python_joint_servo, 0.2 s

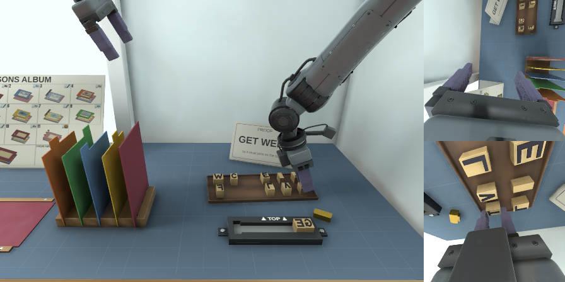R joints -22 41 -33 80 -13 -56 -20, 132 -437 34, -10 -36 -93, 97 -26 0, 29. L joints 71 34 -99 117 -49 -24 -136, 372 2 372, 13 -45 -89, -88 36 -31, 94. Torso joints 738. Base. Camera -403 -20 442, 87 -25 -41, -28 -96 0
right.servo_j([-0.376, 0.711, -0.576, 1.389, -0.234, -0.983, -0.349])
right.gripper.move(0.029)
left.servo_j([1.243, 0.598, -1.734, 2.049, -0.854, -0.423, -2.374])
left.gripper.move(0.094)
torso.move(0.738)
base.move(0.000, 0.000, 0.000)

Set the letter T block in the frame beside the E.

right.servo_j([-0.412, 0.742, -0.552, 1.460, -0.257, -1.010, -0.334])
right.gripper.move(0.020)
left.servo_j([1.243, 0.597, -1.733, 2.049, -0.854, -0.423, -2.374])
